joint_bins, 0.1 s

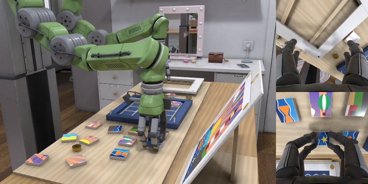R joints 11 29 19 48 140 119 39, 613 -297 32, 0 0 -100, -1 100 0, 28, tips 18 -21 145, 18 23 146, -18 23 146, -18 -24 146. L joints 12 -22 67 65 125 142 -118, 453 277 85, 0 0 -100, 64 -77 0, 126, tips 18 74 147, 18 -74 147, -18 -74 147, -18 74 147. Torso joints 790. Base. Camera 847 -983 400, -36 89 -29, 93 37 -3

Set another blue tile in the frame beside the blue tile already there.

128 127 131 129 126 132 126 27 128 129 128 128 127 128 128 127 128 128 129 128 128 128 128 128 128 128 128 255 128 128 128 128 128 128 128 128 128 128 128 128 128 128 128 128
